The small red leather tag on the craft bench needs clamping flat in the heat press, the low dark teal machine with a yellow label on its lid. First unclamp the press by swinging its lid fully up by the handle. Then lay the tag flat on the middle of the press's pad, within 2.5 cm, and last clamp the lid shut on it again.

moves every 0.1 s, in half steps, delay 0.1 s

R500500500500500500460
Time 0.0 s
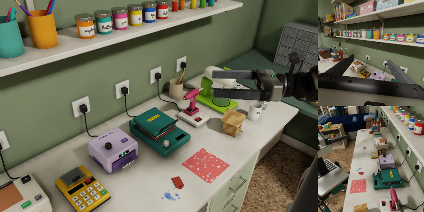C534 R543592419401507515516510598128e596518356

R497514507506498492460
R491536521516494480460
R484560539525492469460
R479576552529490464461
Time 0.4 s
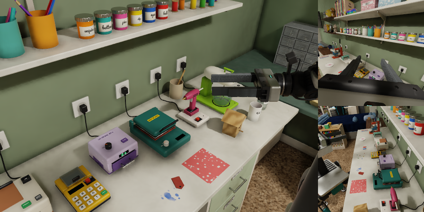C534 R541597422402515513514501599057e596519358

R478586559530490463500
R478590562530490463500
R479592565530490463500
R480590563529492461500
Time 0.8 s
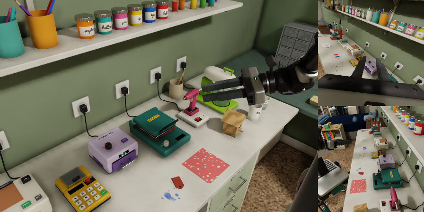C534 R538612432406534511505481598039e595523366

R479590565529492461500
R481590565531492461500
R480590566531490461500
R482588567531490461500
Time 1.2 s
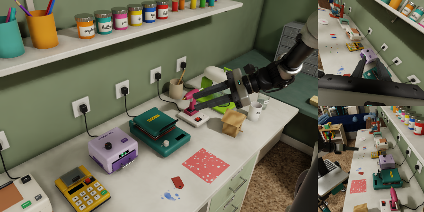C534 R534628443415552514493464593039e591527374

R480588566530492463500
R480588566530492463500
R481588565530492463500
R482586567531492461500
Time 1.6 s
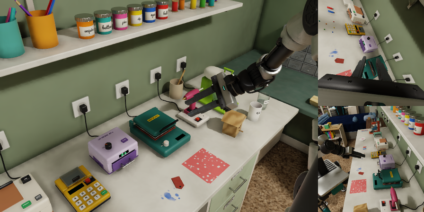C534 R531643455427566519478451585039e586532381

R483586566531492461500
R481588565531492461500
R480584561530490463500
R479578558530490463500
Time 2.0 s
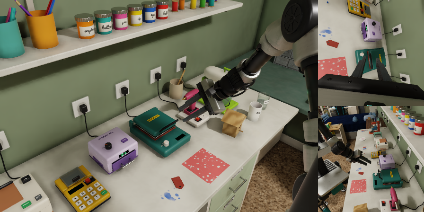C534 R527658466442577528462444573039e579538388

R484568551530492463500
R489556542531492461500
R493538528525494469500
R497520513
